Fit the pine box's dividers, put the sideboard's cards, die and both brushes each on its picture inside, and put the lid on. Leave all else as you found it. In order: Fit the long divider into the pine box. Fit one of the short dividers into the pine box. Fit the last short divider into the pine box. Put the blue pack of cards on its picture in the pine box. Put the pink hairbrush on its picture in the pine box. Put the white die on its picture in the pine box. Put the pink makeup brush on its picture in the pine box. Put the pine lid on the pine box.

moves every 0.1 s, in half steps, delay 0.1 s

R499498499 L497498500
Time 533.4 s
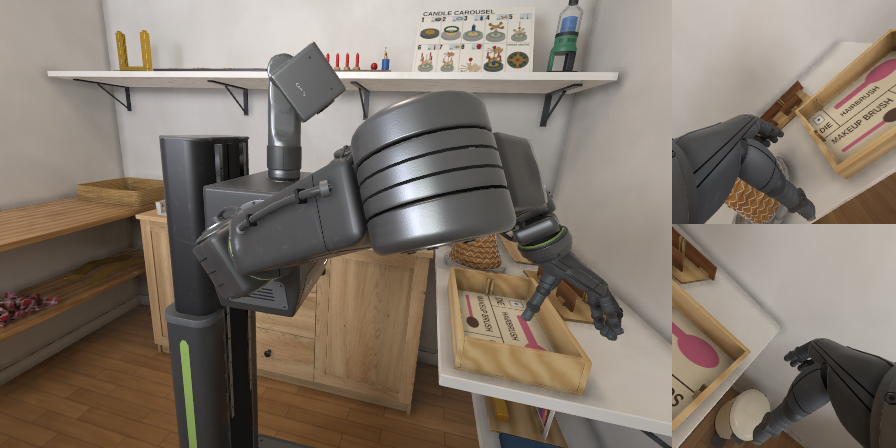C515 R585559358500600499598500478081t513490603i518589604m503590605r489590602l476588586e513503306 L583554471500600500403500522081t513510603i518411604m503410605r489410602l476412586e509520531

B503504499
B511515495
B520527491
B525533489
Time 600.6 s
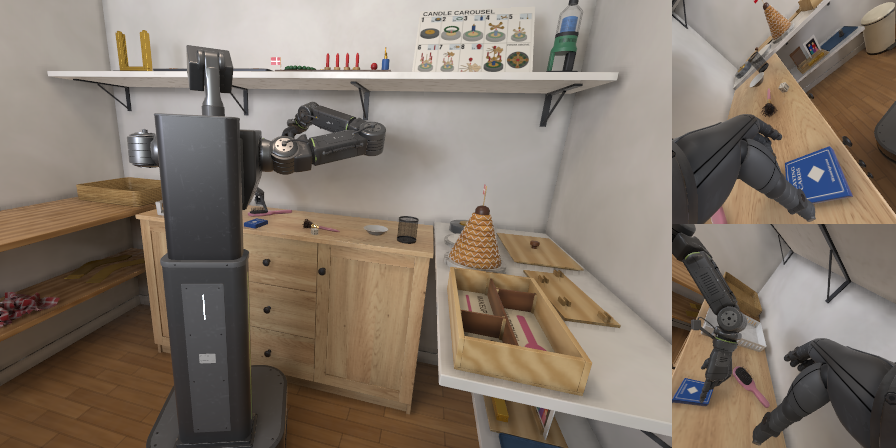C515 R446517613484597519438475574081t513490603i518589604m503590605r489590602l476588586e528501547 L411586618500600499401500513060t512511603i513413604m505464563r492466556l482467551e328523584

hold
hold
hold
hold
L490506498503498500500
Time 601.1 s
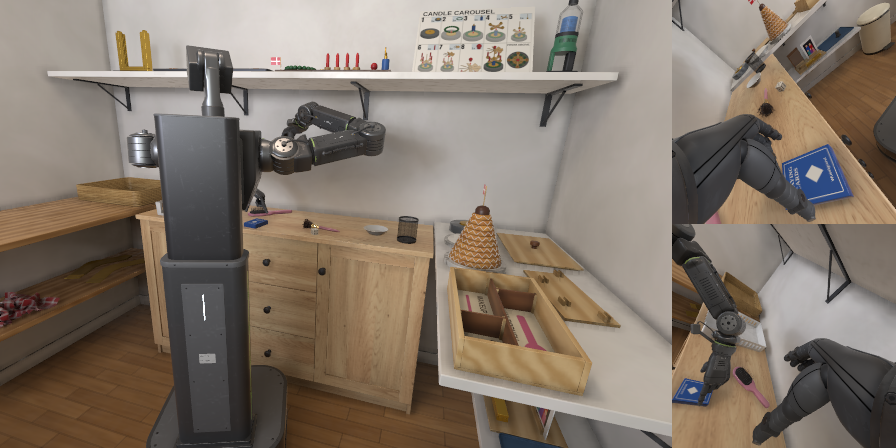C515 R446517613484597519438475574081t513490603i518589604m503590605r489590602l476588586e528502547 L412588618500600499401500514060t512511603i513413604m505464563r492466556l482467551e330525584

L484516501
L483528500
L489538500
L493544498
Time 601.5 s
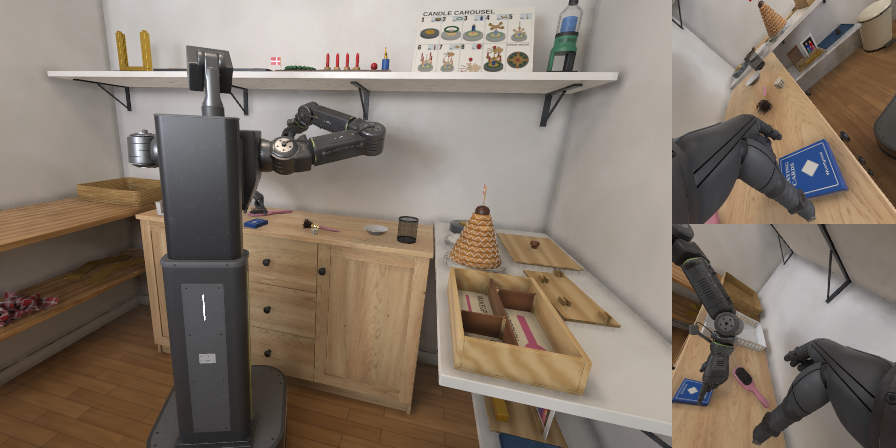C515 R446517613484597519438475574081t513490603i518589604m503590605r489590602l476588586e528502547 L410591619500600500401500513060t512511603i513413604m505464563r492466556l482467551e329526584

L496546499
L497544497
L499540499
L499528499
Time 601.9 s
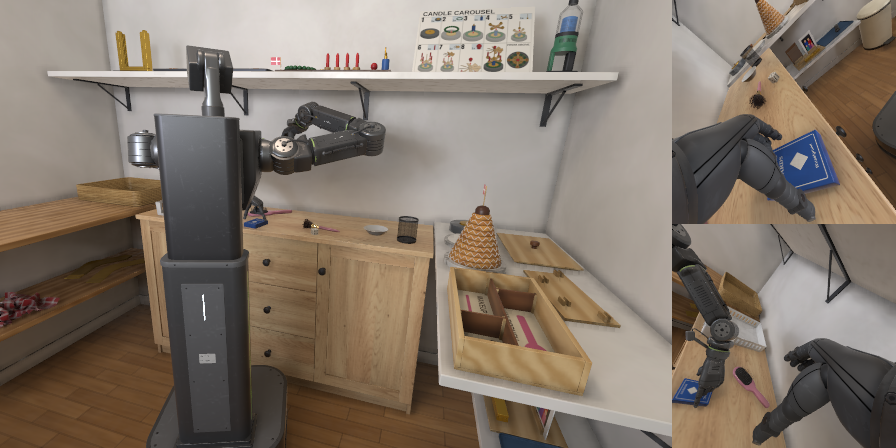C515 R446517613484597519438475574081t513490603i518589604m503590605r489590602l476588586e528502547 L409597619500600500401500513060t512511603i513413604m505464563r492466556l482467551e329530583

hold
hold
Lt500497501i500503501
Lt500495501i500505501
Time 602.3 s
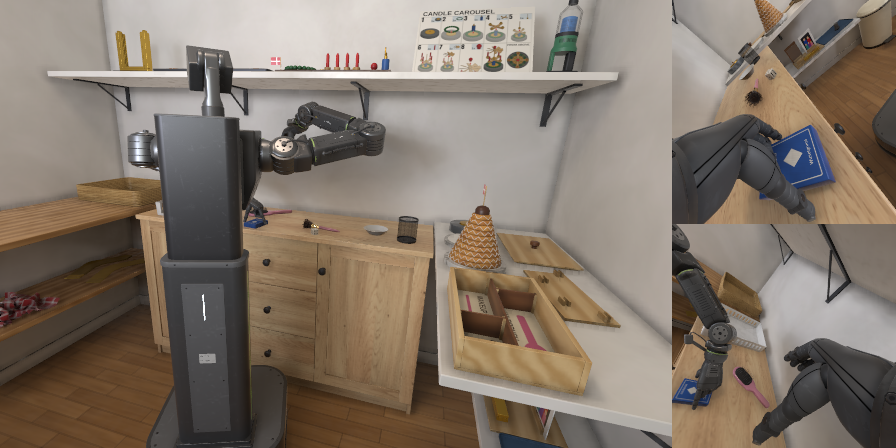C515 R446517613484597519438475574081t513490603i518589604m503590605r489590602l476588586e528502547 L409601619500600500401500513060t512511603i513413604m505464563r492466556l482467551e330533583

Li500505501
Lt500495501i500504500
Lt500494500i500496499
hold
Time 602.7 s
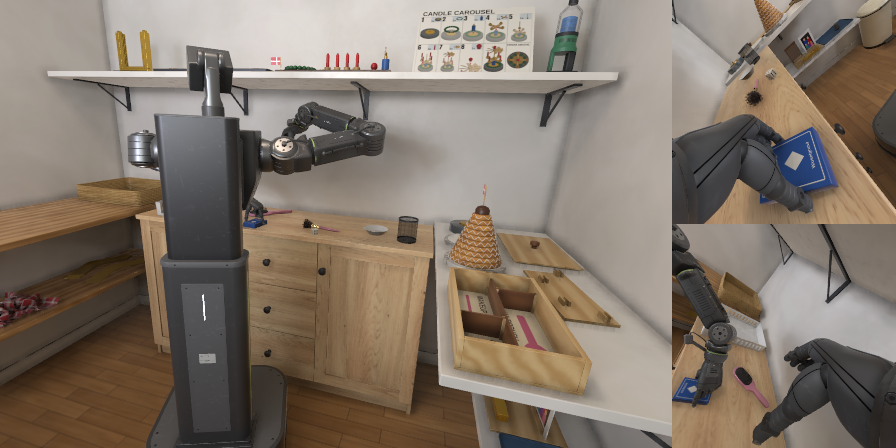C515 R446517613484597519438475574081t513490603i518589604m503590605r489590602l476588586e528502547 L409601619500600501401500513050t512505605i513421607m505464563r492466556l482467551e330533583

Lt500499500i500496499m500500499
Lt500493501i500508501m500500498r500500499l500500498
Lt500487501i500515502m500500497r500500497
Lt500485501i500515502m500500497l501500498
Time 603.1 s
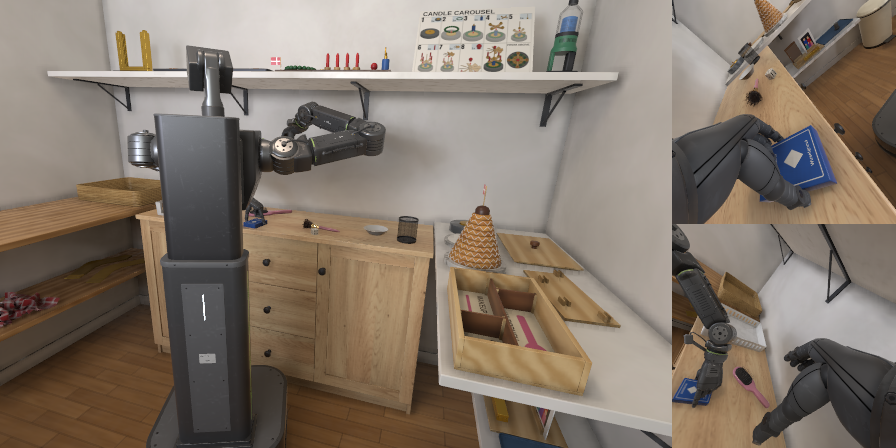C515 R446517613484597519438475574081t513490603i518589604m503590605r489590602l476588586e528502547 L409601619500600501401500513045t512500605i513420606m505464562r492466555l482467550e330533583

Lt501485500i501513501m500500497r500500498l501500498
Lm500500497r500500498
Lr500500498l500500498
Lm500500497r500500498l500500498
Li500513501r500500498
Lm500500498r500500498l500499498
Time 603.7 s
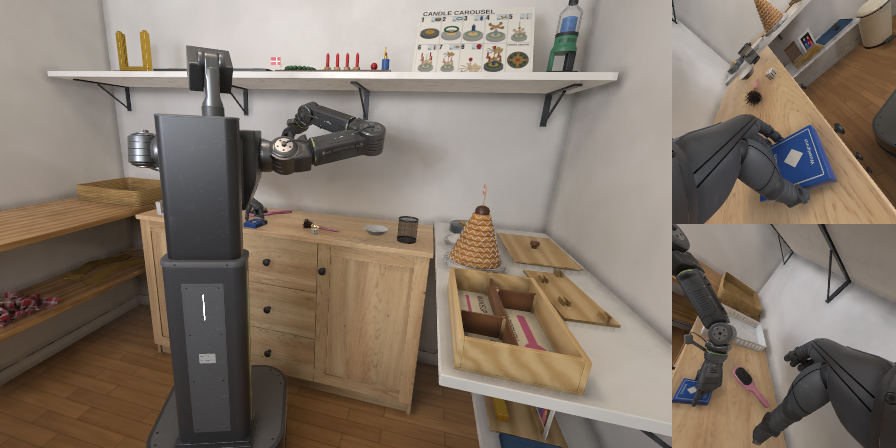C515 R446517613484597519438475574081t513490603i518589604m503590605r489590602l476588586e528502547 L409601619500600501401500513043t513498605i513421606m505464556r492466551l482467546e330533583

Lm500500498r500499498
hold
Lm500499498r500499498l500499498
L497498497
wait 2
Lr500499500
hold
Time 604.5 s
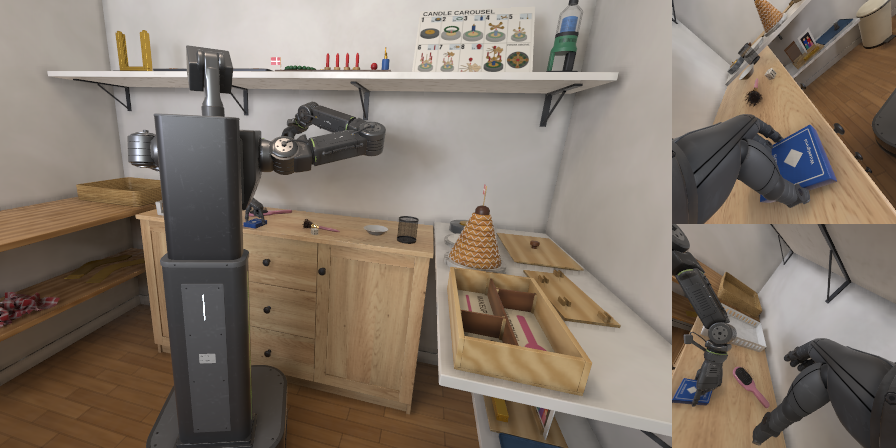C515 R446517613484597519438475574081t513490603i518589604m503590605r489590602l476588586e528502547 L409601619500600501401500513043t513498605i513422606m505463553r492464547l482465543e330533583

hold
L499480499
L497460497e494474503
L494430497500498500500e486454503
L485408496500496500500e475442500
L455398497500488500500e445434486
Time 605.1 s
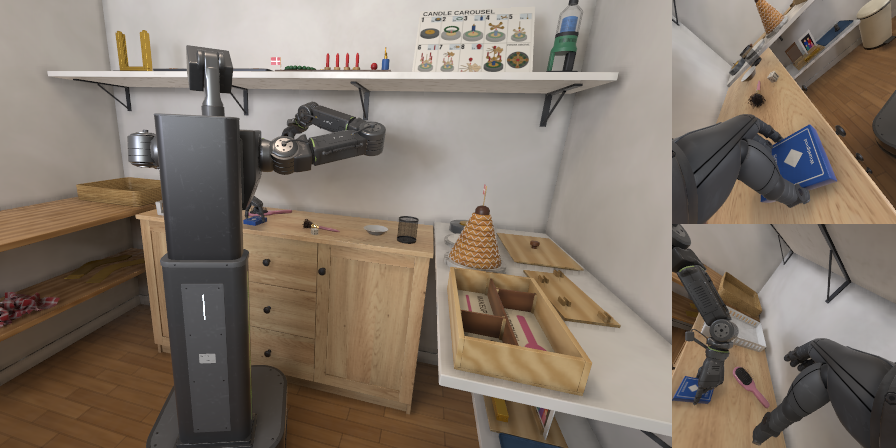C515 R446517613484597519438475574081t513490603i518589604m503590605r489590602l476588586e528501547 L409596619500600501401500513043t513498605i513422606m505463553r492464547l482465543e329530583

L419400497499480499500e418436471
L386408494499472499500e396442453
L364414492499468499500e384448435
L353418492499466499500e382452422
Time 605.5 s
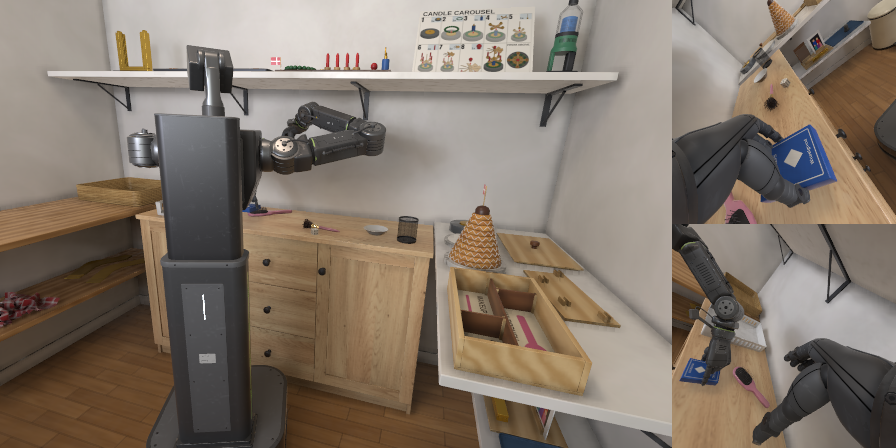C515 R446517613484597519438475574081t513490603i518589604m503590605r489590602l476588586e528501547 L400581619500600501400500505043t513498605i513421606m505463553r492464547l482465543e318520580

L349420494500464500500e391454414
L347422492499464501500e398458407
L347422492499462501500t499487500e408466403
L347420492497462500500e418472401
